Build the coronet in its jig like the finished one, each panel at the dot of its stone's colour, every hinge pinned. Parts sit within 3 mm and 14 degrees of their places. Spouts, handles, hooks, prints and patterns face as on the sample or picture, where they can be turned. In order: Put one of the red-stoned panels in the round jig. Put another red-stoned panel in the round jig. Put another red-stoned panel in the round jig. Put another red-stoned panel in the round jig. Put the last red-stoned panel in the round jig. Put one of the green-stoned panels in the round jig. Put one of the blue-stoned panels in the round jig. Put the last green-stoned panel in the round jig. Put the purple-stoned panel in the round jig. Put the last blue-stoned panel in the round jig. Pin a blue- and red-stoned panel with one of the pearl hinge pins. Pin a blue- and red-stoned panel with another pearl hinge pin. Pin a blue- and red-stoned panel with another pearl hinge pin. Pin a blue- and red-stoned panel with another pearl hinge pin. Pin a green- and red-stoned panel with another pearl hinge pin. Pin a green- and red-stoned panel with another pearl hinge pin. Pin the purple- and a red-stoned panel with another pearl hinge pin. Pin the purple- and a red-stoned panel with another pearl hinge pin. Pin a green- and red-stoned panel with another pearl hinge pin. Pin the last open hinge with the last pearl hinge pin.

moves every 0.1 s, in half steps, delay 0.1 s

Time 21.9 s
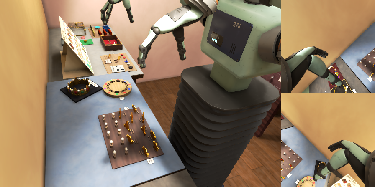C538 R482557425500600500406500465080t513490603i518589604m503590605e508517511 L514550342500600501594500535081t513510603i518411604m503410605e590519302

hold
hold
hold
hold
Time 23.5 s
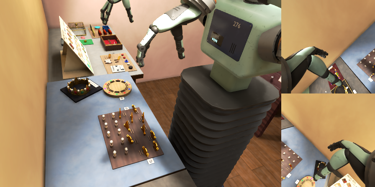C538 R482557427500600500406500465080t513490603i520589604m505590605e508517510 L514550344500600500594500535081t513510603i518411604m503410605e590519302

hold
hold
R501502498t500504501i500492501m500495500 L513498479
R501504498t500510501i500487501m500489500 L522498456
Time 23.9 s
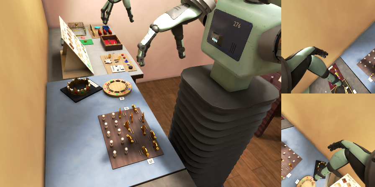C538 R482557427500600500406500465080t513490604i520587605m505589605e507517510 L515550342500600500594500535081t513510603i518411604m503410605e592519301

R504504498t500511501i500487500m500488500 L530498434
R505506497t500513500i500489500m500488500 L539498418
R505508497t500511500i500488500m500488500 L544496409
R504508498t500511500i500488500m500488500 L544496403
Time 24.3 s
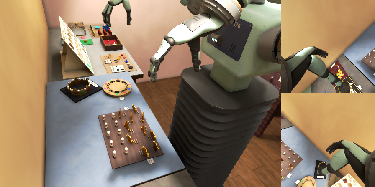C538 R483559426500600500406500465054t513505605i520570605m505573605e507518509 L522550325500600501594500535081t513510603i518411604m503410605e608523297

R501508498t500512500i500488500m500488500 L541496406
R500508500t500511500i500489500m500488500 L538496416
R500506503t500510500i500495500m500489500 L530498434
R500504503t500509500i500495500m500495500 L525498450
